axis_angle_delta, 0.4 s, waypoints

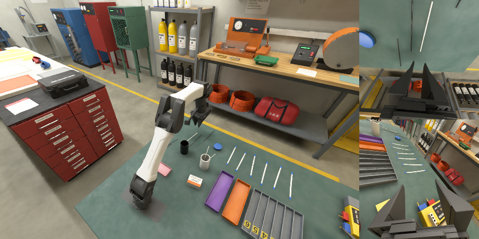R 311 -364 114, 66 69 -30, 71 -43 56, 75. L 524 271 79, 21 -6 -98, 27 96 -1, 24. Camera -86 42 656, 67 38 -64, 49 -87 0

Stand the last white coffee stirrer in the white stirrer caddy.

left position: 0.2 0.1 -0.4; rotation: 0.95 0.07 0.32 0.3
